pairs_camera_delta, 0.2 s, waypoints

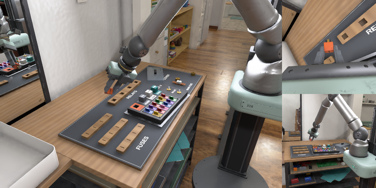R -126 -19 880, -53 67 51, 78 16 60, 24. Base. Camera 521, 0 -87 -49

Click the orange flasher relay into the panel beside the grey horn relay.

position x=+15 y=+1 z=-3 rotation rx=-8.5 ry=+3.7 rz=+1.5 grip=-24 | base forward=+0 left=+0 turn_left=+0.0
